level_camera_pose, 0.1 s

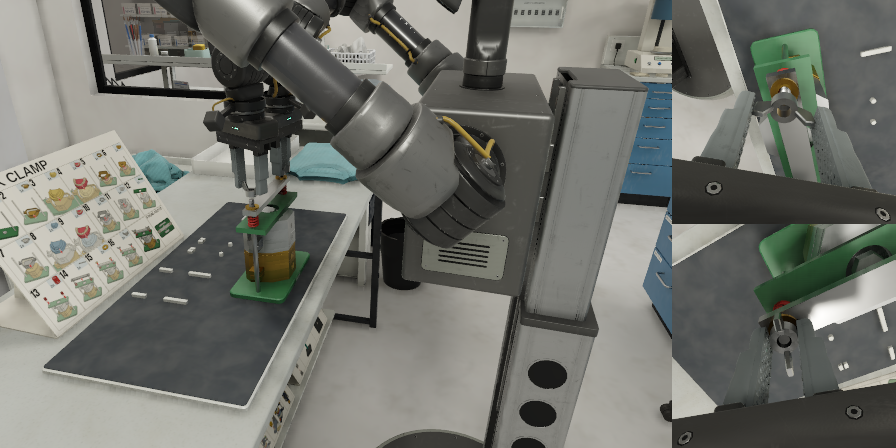R -114 337 986, 0 100 0, -44 0 -90, 21. L -151 314 826, 0 100 0, -78 0 62, 45. Base. Camera 1386, 0 43 90, 100 0 0
R471584496500600500456500410021 L462578457500600500422500562045 B500500500

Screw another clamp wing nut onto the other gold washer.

R472584496500600500456500410000 L462581457500600500422500563035
